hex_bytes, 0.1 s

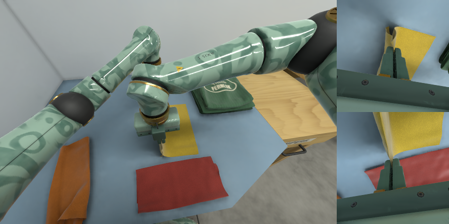R -23 358 197, 6 100 1, 99 -6 15, 3. L -45 357 426, 10 100 1, 98 -10 15, 3. Base. Head 0 49. Camera 1289, 0 75 66, 100 0 0

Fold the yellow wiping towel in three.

80279B8287E78047FEF5280479081F7927F9801F29800800800800800
